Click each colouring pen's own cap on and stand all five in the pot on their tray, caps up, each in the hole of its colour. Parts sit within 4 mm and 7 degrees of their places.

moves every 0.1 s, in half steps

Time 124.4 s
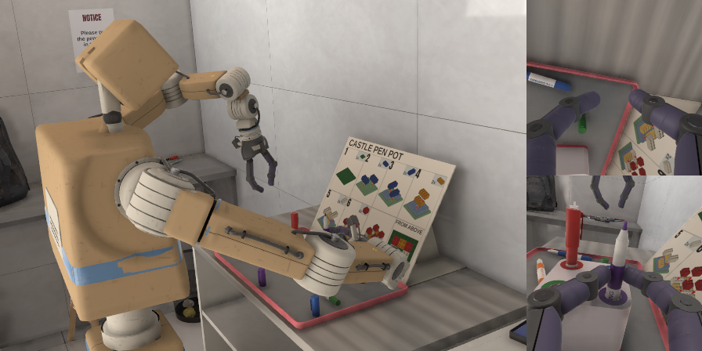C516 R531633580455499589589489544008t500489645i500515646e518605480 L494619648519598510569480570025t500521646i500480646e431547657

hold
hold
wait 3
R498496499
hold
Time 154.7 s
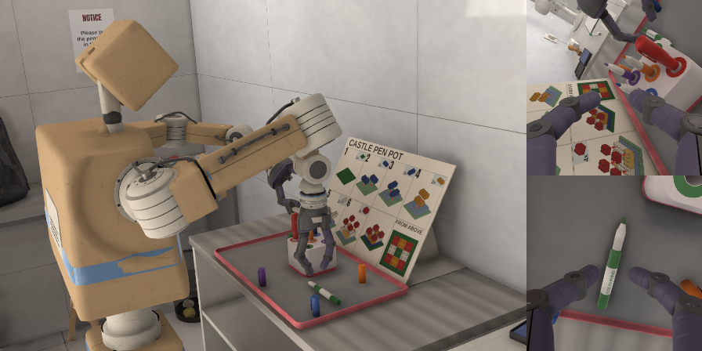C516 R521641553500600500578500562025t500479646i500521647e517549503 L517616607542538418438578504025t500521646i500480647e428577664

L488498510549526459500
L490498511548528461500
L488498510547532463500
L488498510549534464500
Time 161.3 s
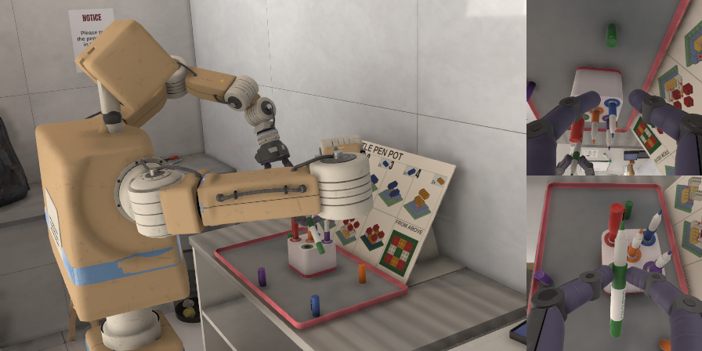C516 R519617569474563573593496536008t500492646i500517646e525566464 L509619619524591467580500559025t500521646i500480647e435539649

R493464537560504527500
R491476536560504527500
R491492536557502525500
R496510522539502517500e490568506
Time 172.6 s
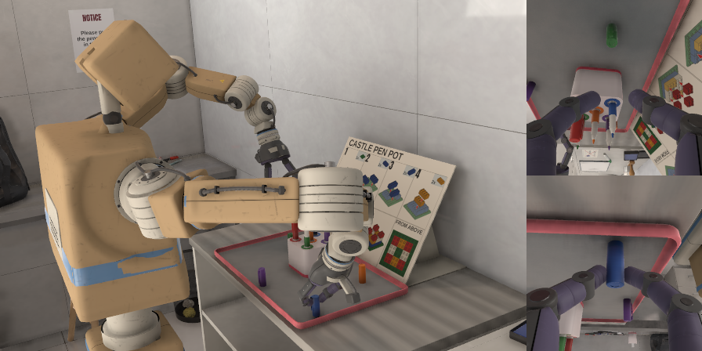C516 R518647526475582551410500456011t500486646i500515646e519564443 L509619619524591467580500559025t500521646i500480647e435539649

Rt500508497
R498486499
R497466501
R498444513501498498500
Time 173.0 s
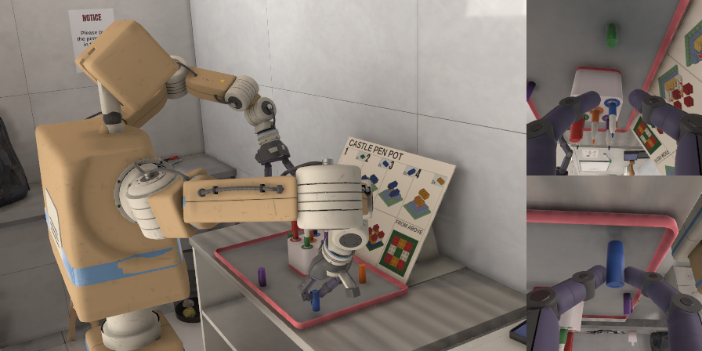C516 R518642526475582551410500455011t500486646i500515646e518563442 L509619619524591467580500559025t500521646i500480647e435539649

R499426533502496496500
R500416554502496496500
R501416570502496496500
R502420579504494495500
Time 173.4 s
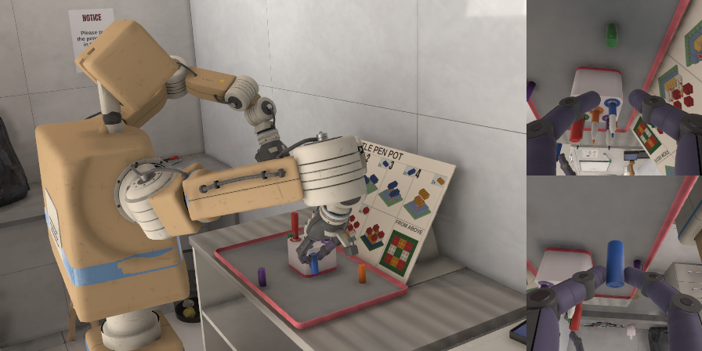C516 R519625539475582551412503453011t500486646i500514646e519555449 L509619619524591467580500559025t500521646i500480647e435539649

R502426583505494494500
R503432589505494494500e508458575
R503436593505492494500
R504444596505492494500
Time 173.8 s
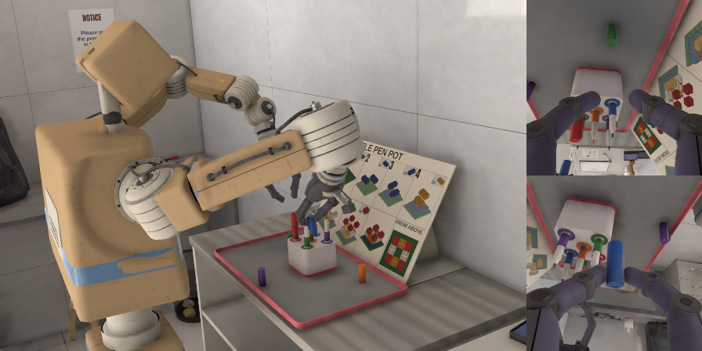C516 R521611558476582553415509448011t500486646i500514646e521546464 L509619619524591467580500559025t500521646i500480647e435539649

R503454597506494492500
R504464600506494492500
R504474605506492492500
R504492605506492492500
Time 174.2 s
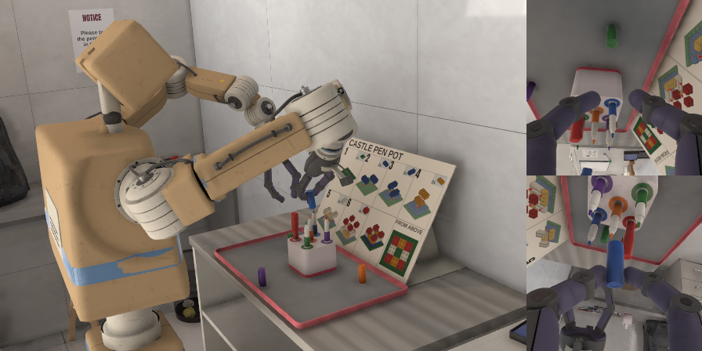C516 R522605581477581554419515443011t500486646i500514646e520542485 L509619619524591467580500559025t500521646i500480647e435539649

R505510598506494492500
R503522571504496491500
R502530532
R501524507
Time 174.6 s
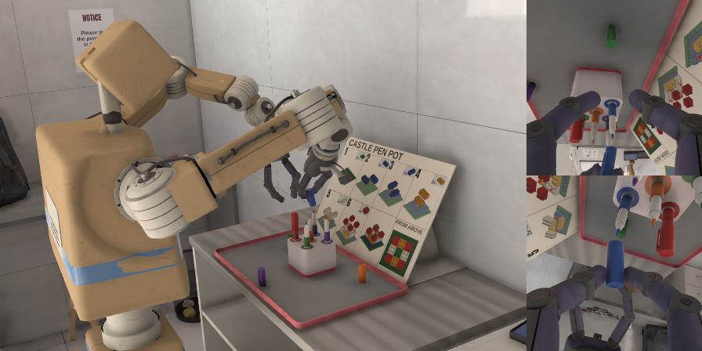C516 R523609594479581555421519441011t500486646i500514646e517546501 L509619620524591467580500559025t500521646i500480647e435539649

R499512497
hold
hold
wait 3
R500498496
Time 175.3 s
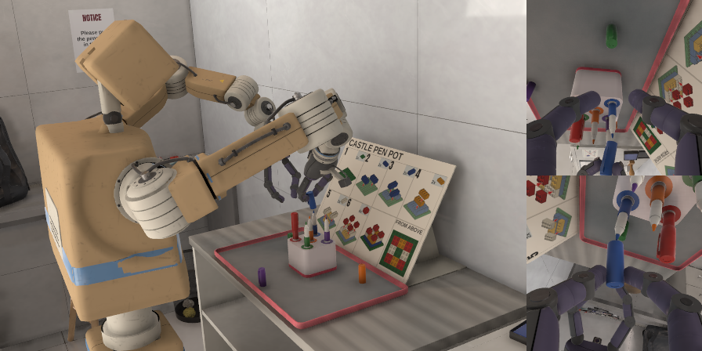C516 R523611594479581555421520442011t500486646i500514646e517547501 L509619620524591467580500559025t500521646i500480647e435539649

hold
R498498495
hold
hold
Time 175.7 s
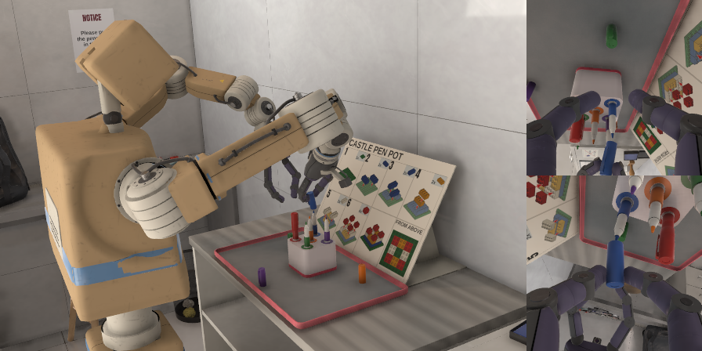C516 R523611593479581555421520442011t500486646i500514646e517547500 L509619620524591467580500559025t500521646i500480647e435539649

R498510499501500503500
R496520498503500504500
R495520497
R495514496
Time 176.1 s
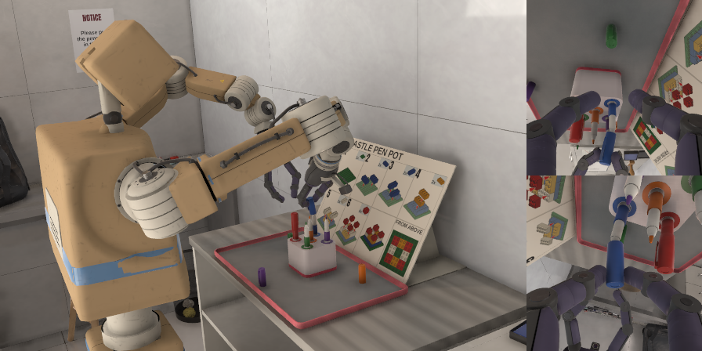C516 R523615593478580556421519442011t500486646i500514646e518549500 L509619620524591467580500559025t500521646i500480647e435539649

R495510496
R497506496
R502500501
R507498504
